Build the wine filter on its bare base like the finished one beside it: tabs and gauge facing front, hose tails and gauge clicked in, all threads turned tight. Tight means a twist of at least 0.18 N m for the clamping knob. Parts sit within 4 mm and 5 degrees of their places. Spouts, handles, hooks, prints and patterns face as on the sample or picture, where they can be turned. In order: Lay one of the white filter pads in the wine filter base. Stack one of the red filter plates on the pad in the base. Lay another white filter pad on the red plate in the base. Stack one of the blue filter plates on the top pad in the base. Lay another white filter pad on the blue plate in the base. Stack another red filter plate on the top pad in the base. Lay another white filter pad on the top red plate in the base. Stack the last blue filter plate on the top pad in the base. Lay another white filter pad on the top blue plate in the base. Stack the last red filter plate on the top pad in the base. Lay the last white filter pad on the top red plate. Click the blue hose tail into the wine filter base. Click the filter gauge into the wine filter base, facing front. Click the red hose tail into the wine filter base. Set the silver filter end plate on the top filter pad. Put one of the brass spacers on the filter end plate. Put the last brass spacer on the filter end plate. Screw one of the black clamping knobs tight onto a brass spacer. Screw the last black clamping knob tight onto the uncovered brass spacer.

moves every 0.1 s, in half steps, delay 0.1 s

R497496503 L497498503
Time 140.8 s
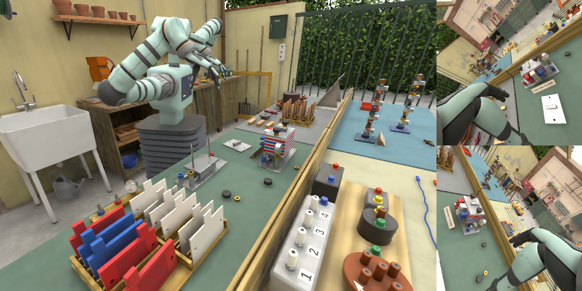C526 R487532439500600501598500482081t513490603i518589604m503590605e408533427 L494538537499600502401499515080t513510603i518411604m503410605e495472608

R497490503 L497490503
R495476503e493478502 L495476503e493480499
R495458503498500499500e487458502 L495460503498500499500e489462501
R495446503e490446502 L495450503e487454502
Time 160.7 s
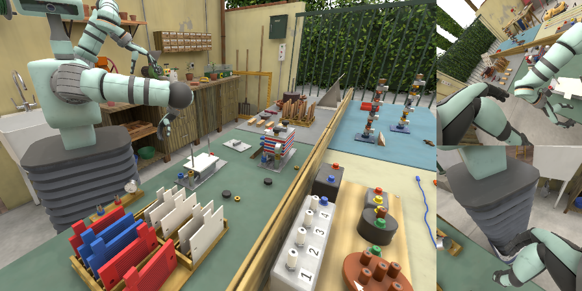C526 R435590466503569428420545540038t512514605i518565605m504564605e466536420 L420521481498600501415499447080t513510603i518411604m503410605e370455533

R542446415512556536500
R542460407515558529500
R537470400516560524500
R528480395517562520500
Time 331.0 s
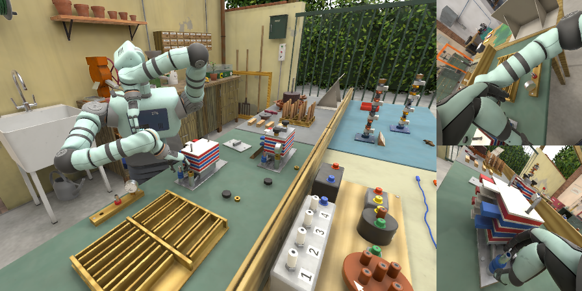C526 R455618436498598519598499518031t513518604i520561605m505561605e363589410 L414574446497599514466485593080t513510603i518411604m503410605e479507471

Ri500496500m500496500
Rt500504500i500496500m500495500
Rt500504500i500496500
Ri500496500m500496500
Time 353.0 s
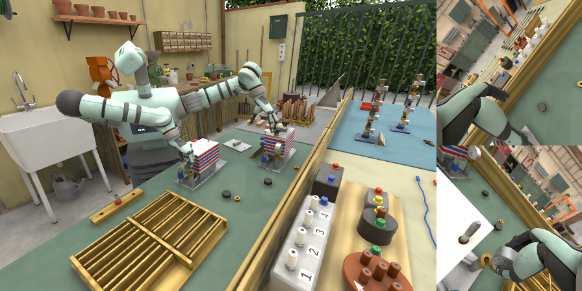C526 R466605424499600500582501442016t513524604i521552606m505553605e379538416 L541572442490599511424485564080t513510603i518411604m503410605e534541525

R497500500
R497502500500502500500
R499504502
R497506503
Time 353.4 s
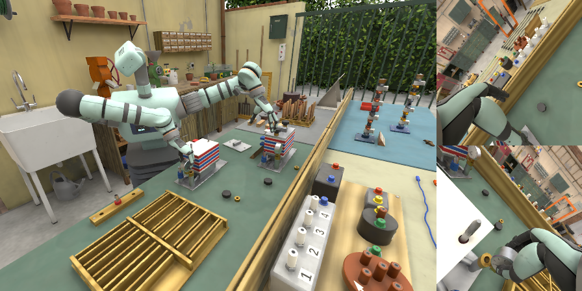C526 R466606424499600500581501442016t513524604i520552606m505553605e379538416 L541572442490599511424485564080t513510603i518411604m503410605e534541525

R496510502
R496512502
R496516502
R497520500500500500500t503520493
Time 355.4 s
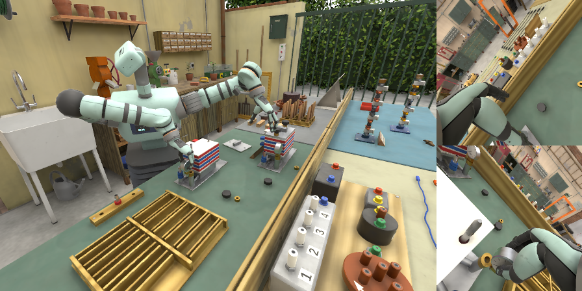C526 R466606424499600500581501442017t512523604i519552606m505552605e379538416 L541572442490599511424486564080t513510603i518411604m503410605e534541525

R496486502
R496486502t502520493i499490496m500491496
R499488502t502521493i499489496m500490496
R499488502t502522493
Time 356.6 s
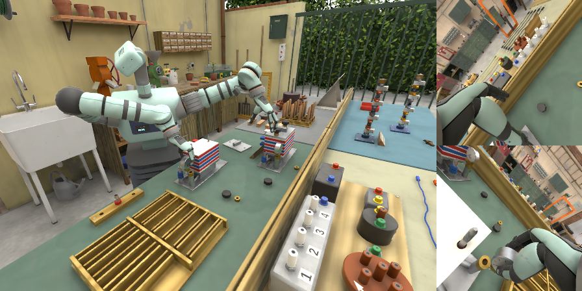C526 R467602425499600500582501442016t512523604i520552606m506553605e380536417 L541572442490599511424485564080t513510603i518411604m503410605e534541525

R502502507t502517495m499492496
R496504502t502516495i499492497
R494506500m499492497
hold
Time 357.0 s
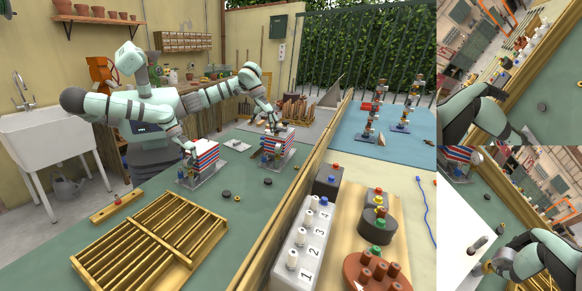C526 R469603427499600500582501443016t512523604i520552606m506553605e381537417 L541572442490599511424485564080t513510603i518411604m503410605e534541525

Rt502519494i499491497m499491496
R499500502t503524492i498488496m499489495
Rt503525491m499488495
hold
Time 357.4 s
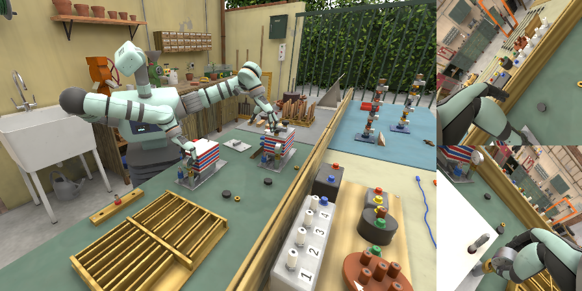C526 R468604427499600500582501443016t512523604i520552605m505552605e381537417 L541572442490599511424486564080t513510603i518411604m503410605e534541525

R497502500
R497506500
R496510502500502500500t502523492m500489495e504516495
R497514500
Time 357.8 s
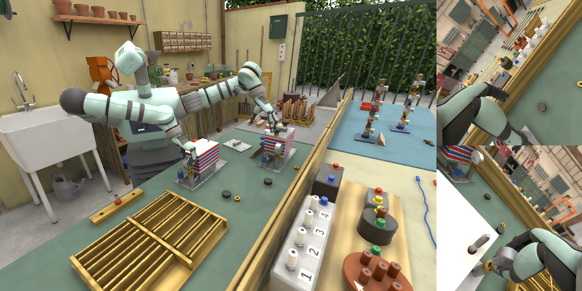C526 R469604427499600500582501443016t512524604i520552605m504552605e382537417 L541572442490599511424486564080t513510603i518411604m503410605e534541525

R497520500t502521492i499489496m501490495
R494526500
R496532499t503522492m500490496
R496534499t504528489i497486495m499487496
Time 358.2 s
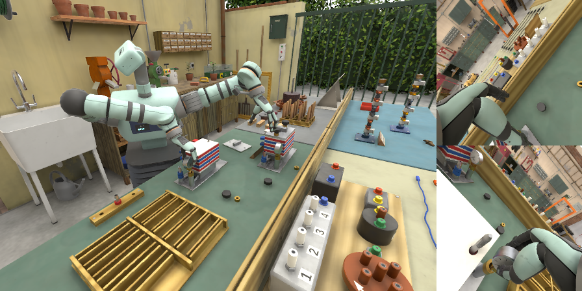C526 R469605428500600500582500442016t512524604i520552605m506552604e382539417 L541572442490599511424486564080t513510603i518411604m503410605e534540525

R494534500t505536483i496481492m498483493
Rt506537481i496480491m498482492
Ri498479491m499481491
R500498494500500500500 L498498496
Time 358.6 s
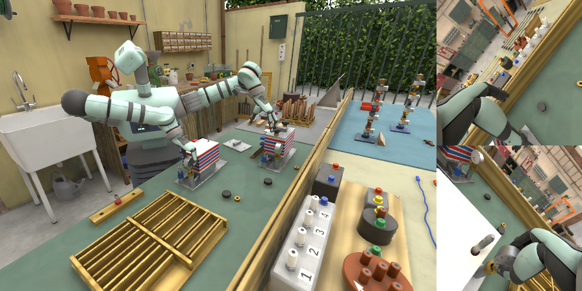C526 R469605428500600499582499443015t510525603i515552605m502553604e382539417 L541572442490599511424486564080t513510603i518411604m503410605e534540525

hold
R500504500 L500496500
Rt506540479i492485493
hold
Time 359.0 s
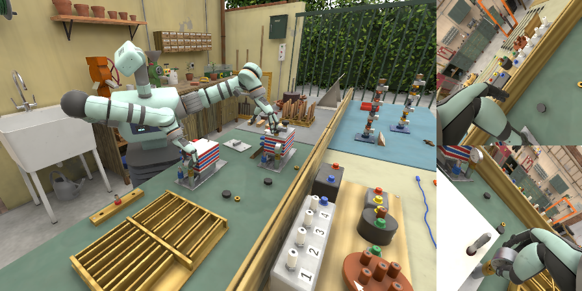C526 R470606427500600500582500443015t512522604i525548604m503551604e382539417 L542572441490599511424485564080t513510603i518411604m503410605e534541525

Rt504524492i496491497m501490496
Rt500501500i505496499m501499500
R496498499t499498500i506497499m500501500
Rt498498500i504499499m499501500
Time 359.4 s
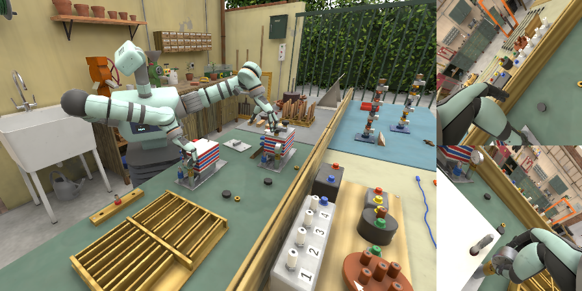C526 R469605427500600499582500443018t513521605i523551605m503552605e382538417 L541572442490599511424486564080t513510603i518411604m503410605e534541525

R495496503t499499499i502501499m499502499
R495494506500498500500t500499500i501502500m500503500
Rt501495499i501510500m501509500
R496496502t501495500i498512501m502511501
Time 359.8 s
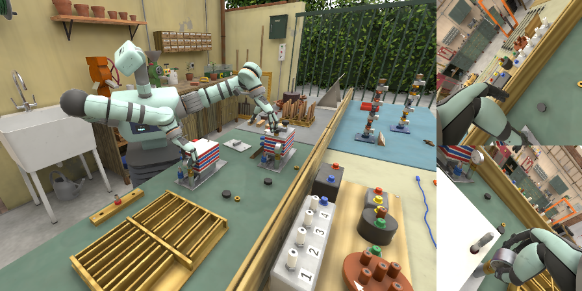C526 R469605428500600500582500443022t511518604i526552604m503555604e382538417 L541572442490599511424486564080t513510603i518411604m503410605e534541525

Rt501497500i496510501
Ri496504500m502504500
Rt500501500i496501500m501499500
hold
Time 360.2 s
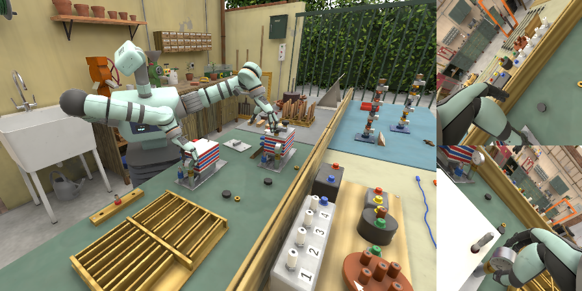C526 R469605428500600500582500443036t512515604i522562605m504564605e381538417 L541572442490599511424485564080t513510603i518411604m503410605e534541525

Rt500501500
R497498500t500506500i499495500m500496500
R497500497t500511500i500489500m500491500
R497502497501498498500t500503500i500499500m500499500
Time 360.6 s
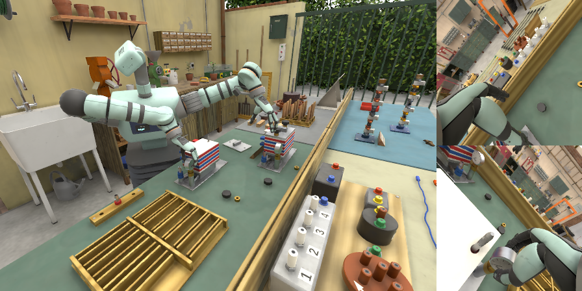C526 R469605428500600500582500443030t513518604i520560605m505561605e381538417 L541572442490599511424485564080t513510603i518411604m503410605e534541525

Rt501515496i499493498m500493498
R497498500500500500500t500502500i500497500m500497500
Rt500502500
Rt501508498i500496499m500496499
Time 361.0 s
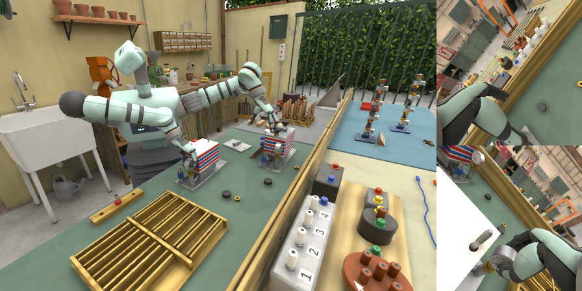C526 R469605427500600500583500444019t513524604i520555605m505556605e381539416 L541572442490599511424485564080t513510603i518411604m503410605e534541525

Rt503525490i498490496m500490495
Rt505537480i497484493m499484491
Rt505535481
Rt505535481i498481493m499482492
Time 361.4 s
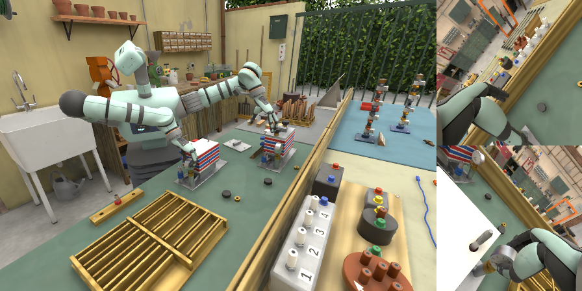C526 R469605427500600500583500444015t513527603i519555605m504555604e381539416 L541572442490599511424485564080t513510603i518411604m503410605e534541525

R499498502500502500500
R497498500500506500500i498480492
R497500500500506500500t504534481
R499502502
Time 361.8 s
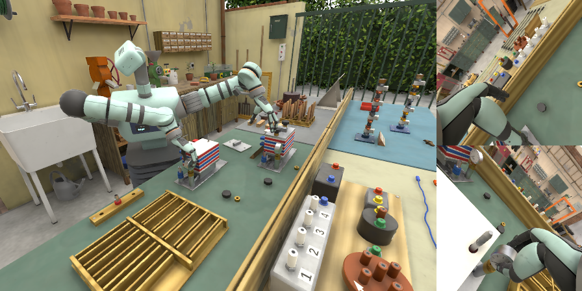C526 R469605427500600500581500442015t514527603i518555605m504554604e381539417 L541572442490599511424486564080t513510603i518411604m503410605e534541525

R497506500t503533482i500481492m501484492
R497510500
R497516500
R499520502t502534482i497482493m500485493
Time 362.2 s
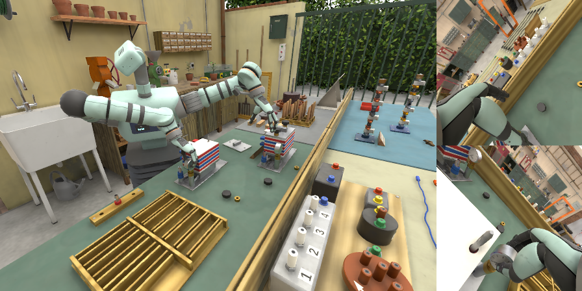C526 R468606427501600500581499441015t514526604i521554605m505554604e382539417 L541572442490599511424486564080t513510603i518411604m503410605e534541525

R497522503t503534482i496483494m499485493
hold
hold
Rt504535481i498482493m499484492
hold
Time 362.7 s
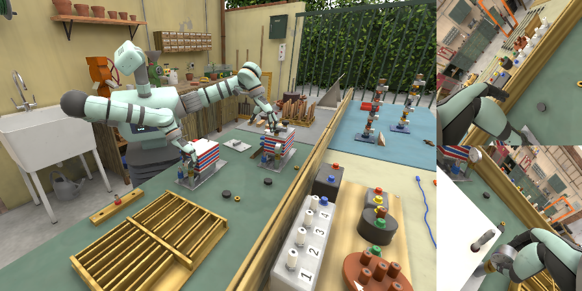C526 R468606427501600500581499441015t514527603i519554605m505554604e382539416 L541572442490599511424486564080t513510603i518411604m503410605e534541525

R497516500
R497508500
R499500502
R499494502
R497490500
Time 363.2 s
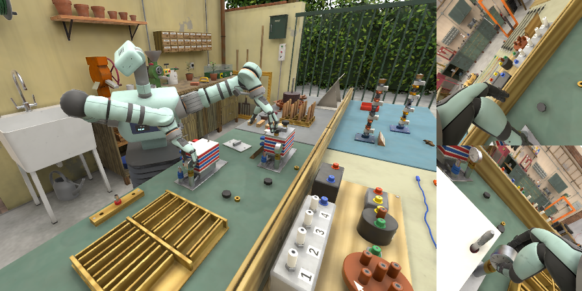C526 R468606427500600500581500441015t514526603i519554605m505554604e382539417 L541572442490599511424485564080t513510603i518411604m503410605e534541525

R499490502
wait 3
R499496502t502521492i499490497m500491496
R499498502t500502500i500499500m500499500
Rt500499500i500501500m500501500
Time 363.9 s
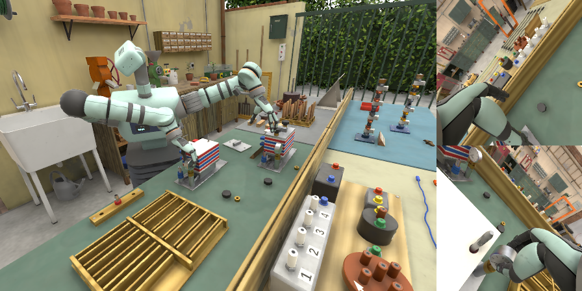C526 R468606427500600500581500441016t514526604i519554605m505554604e382538417 L541572442490599511424486564080t513510603i518411604m503410605e534541525

Rt500499500i500502500m500502500
R496494502t500499500i500502500m500502500
R496488502t500498500i500503500m500502500
R497478500t500491500i500508500m500508500
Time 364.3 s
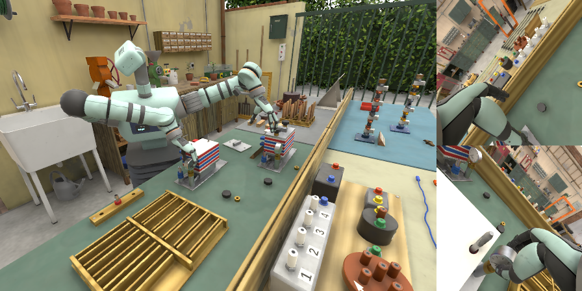C526 R469605427500600500581500441021t514523604i519557605m505556604e382538417 L541572442490599511424485564080t513510603i518411604m503410605e534541525

R497470500i501507500 L496496502
R499460502t499494500i501504500m500505500
R494454500500502500500
R481458492497512503500
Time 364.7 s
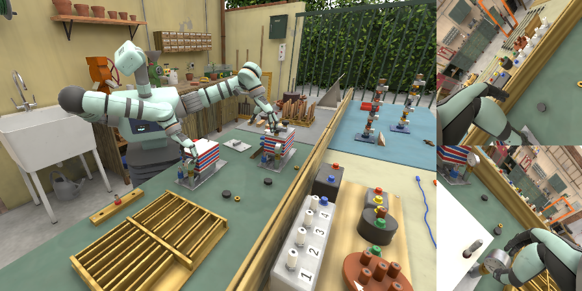C526 R469599427500600500581500441035t513516604i519564605m505564604e381535418 L541572442490599511424485564080t513510603i518411604m503410605e534541525

R466470482496522507500
R446488470494528510500
R430506462493530512500
R418518454491532511500m501500500
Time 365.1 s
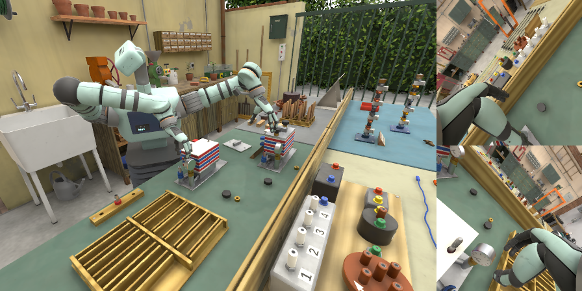C526 R459594422494600497570502428036t513515604i520563605m505564604e375527420 L541572442490599511424485564080t513510603i518411604m503410605e534541525

R412522452491532511500
R410524455493530512500
R408526457494528510500
R408526457495526506500
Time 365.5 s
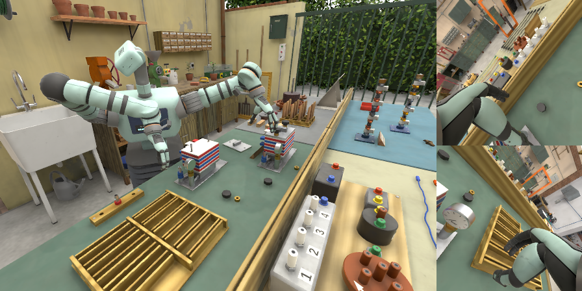C526 R440599411485599494551502414036t513515604i520563605m506564604e366525418 L541572442490599511424485564080t513510603i518411604m503410605e534541525

R406524457496524505500
R403524460496524505500
R403524463497522503500
R408526467499522502500
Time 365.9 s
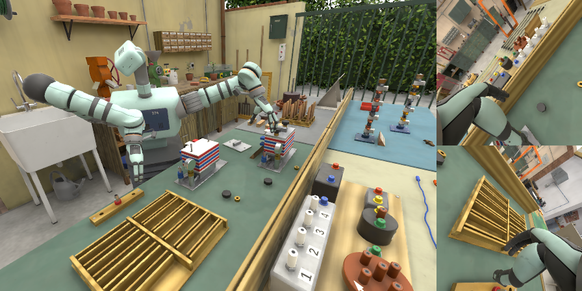C526 R420605402482598494534501406036t513515604i520563605m506564604e352526417 L541572442490599511424485564080t513510603i518411604m503410605e534541525

R415528473499522502500
R442528482499516502500
R470524493499512502500
R488514498
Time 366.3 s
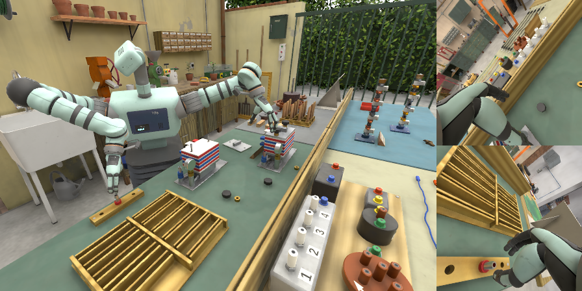C526 R405611397481598496522500402036t513515604i520563605m506564604e344528416 L541572442490599511424486564080t513510603i518411604m503410605e534541525

hold
hold
hold
hold
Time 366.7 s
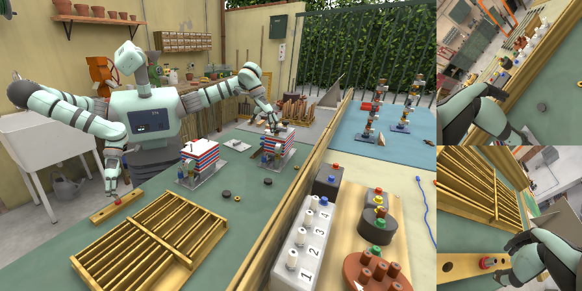C526 R404613397480598496519500402036t513515604i520563605m506564604e344529415 L541572442490599511424485564080t513510603i518411604m503410605e534541525

R497510500
R497524500
R499536502
R497542503
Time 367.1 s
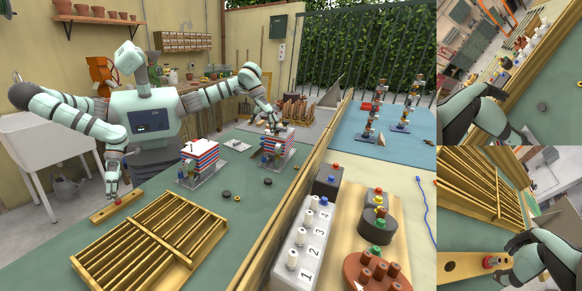C526 R404618397480598496519500402036t513515604i520563605m506564604e346532414 L541572442490599511424485564080t513510603i518411604m503410605e534541525

R496536502
R497526503
R499512502
R497502500
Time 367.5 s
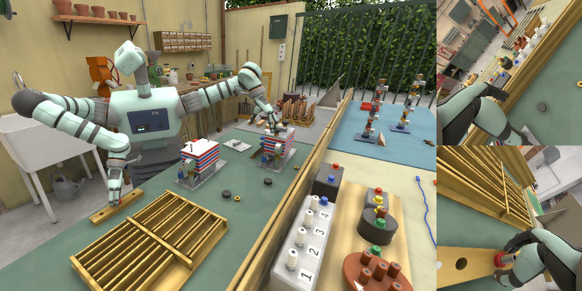C526 R404625397480598496519500402036t513515604i520563605m506564604e348536412 L541572442490599511424485564080t513510603i518411604m503410605e534541525

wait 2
Rt500502500i500498500m500498500
Rt500508500i500492500m500493500
Rt500512500i500489500m500489501
R497498503t500501500i500499500m500499500
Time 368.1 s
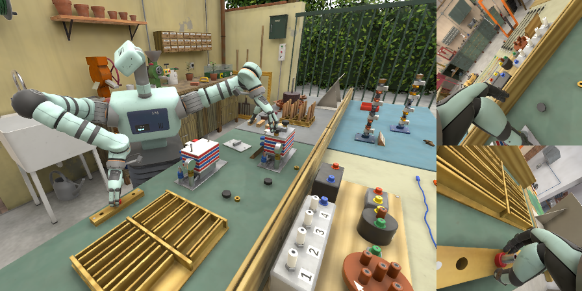C526 R404625397480598496519500402024t513521604i520557605m506558605e348536412 L541572442490599511424485564080t513510603i518411604m503410605e534541525

Rt500505499i500498499m499498499
Rt501509498i499496499m499498499
Rt501514497i499493499m499493499
hold
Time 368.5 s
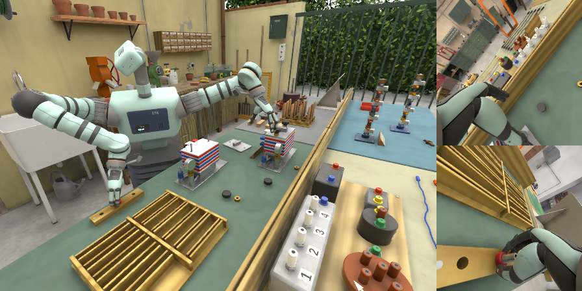C526 R404625397480598496519500402018t513525604i520556605m505555604e348536412 L541572442490599511424485564080t513510603i518411604m503410605e534541525

Ri499492498
Rt502510497i499491497m500496498
Rt501509498i499492498m500496499
R497496500t501507498i500493498m500498499
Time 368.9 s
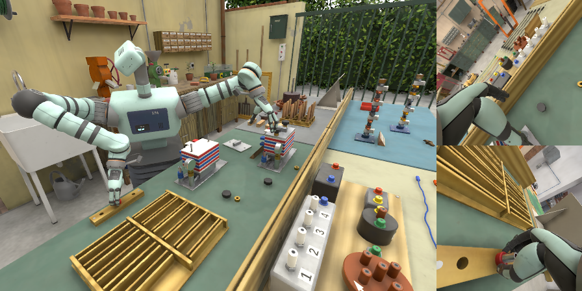C526 R404625397480598496519500402016t512526604i520556605m505553604e348536412 L541572442490599511424485564080t513510603i518411604m503410605e534541525

R497482500i500494499
R499462502
R499432502
R499408502e469458524
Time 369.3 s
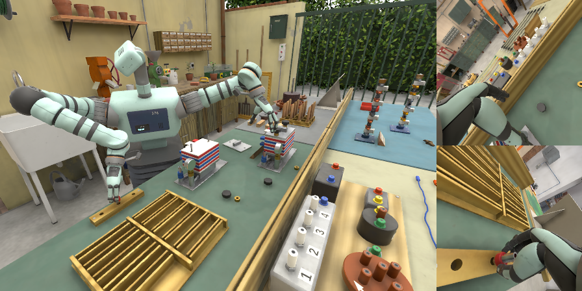C526 R404617396480598496519500402017t512525604i521556605m505553604e346531414 L541572442490599511424485564080t513510603i518411604m503410605e534541525

R496396502
R497392500t502510497i498493498m500497499
R497390500t502511497i498492498
R497390500t502512497m500496499
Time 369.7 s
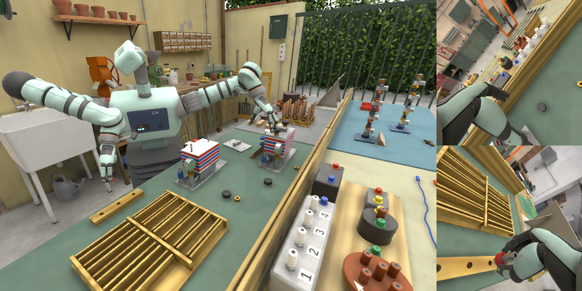C526 R404596397480598496519500402016t512526604i520556605m505553604e340523420 L541572442490599511424485564080t513510603i518411604m503410605e534540525

R499394502i499491498
R499402502
R497426500i499491497
R497452500
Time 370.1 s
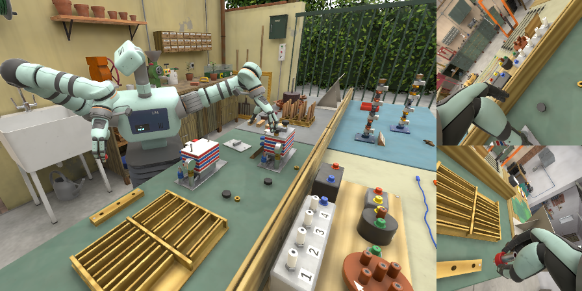C526 R404575397480598496519500402016t512526604i520555606m505553604e334515428 L541572442490599511424485564080t513510603i518411604m503410605e534540525

R497476500
hold
hold
B499501500
B494508503
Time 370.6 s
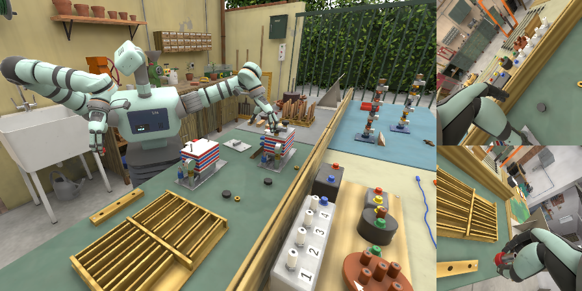C526 R404571396480598496519500402016t512526604i520555605m505553604e334513430 L541572442490599511424485564080t513510603i518411604m503410605e534540526

B485518508
Rt503512497 B477527511
R510490516499500502500 B476528511
Rt503508498i499493499m501499500 B483521508
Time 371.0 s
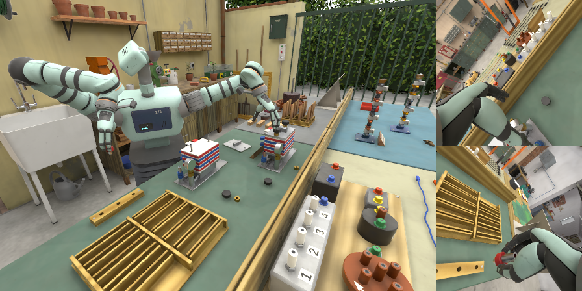C526 R410571403480598496521500402016t512526604i520555605m505553604e340513436 L547572451491599511423486562080t513510603i518411604m503410605e539541537

B493509504
R486508480
Ri498493498m500498499
hold
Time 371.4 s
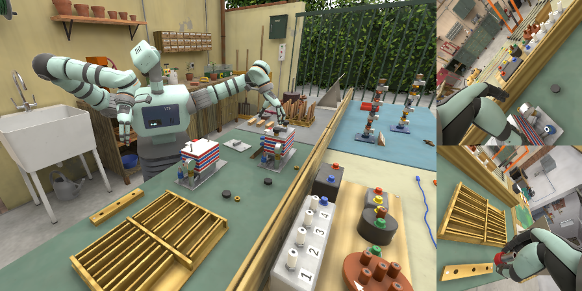C526 R416571410480598496522501403017t513525604i521555606m506553605e345513441 L552572460490599511422485561080t513510603i518411604m503410605e543540543

hold
hold
hold
hold
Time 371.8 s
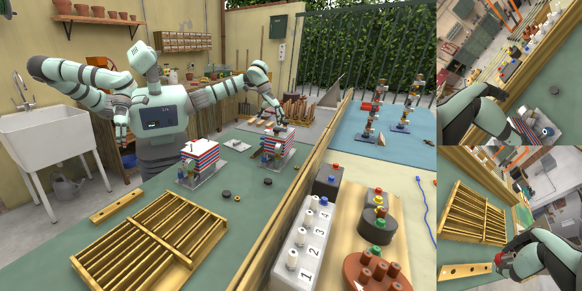C526 R417570411480598495523500403017t513525604i520555606m505553605e346513441 L553572461490599510422486561080t513510603i518411604m503410605e543540544

hold
hold
R499492504 L499492504
R498478509e500490500 L498480509e501492498
